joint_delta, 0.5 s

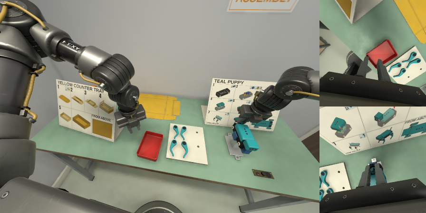R joints 112 39 -122 99 -61 2 -35, 600 -315 145, 26 2 -96, 7 -100 0, 14. L joints 121 28 -115 136 -67 9 53, 402 200 182, 6 2 -100, 63 -78 2, 25. Torso joints 705. Base. Camera 131 19 606, 71 17 -68, 23 -97 0

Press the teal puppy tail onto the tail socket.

R488496485497521490500493 L499499500498500500499500 B500500500
